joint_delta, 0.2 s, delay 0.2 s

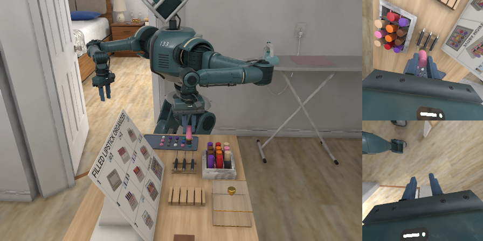R joints 79 44 -82 123 -97 94 144, 364 -142 149, 0 0 -100, 91 40 0, 33. L joints 94 107 -91 128 -89 93 81, 265 444 182, 0 -1 -100, 88 -48 0, 22. Torso joints 423. Base. Camera 895 1282 736, -52 -73 -44, -81 58 -1

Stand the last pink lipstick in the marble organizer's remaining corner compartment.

R499500499500498500500500 L494650506405486503540491 T501 B500500500
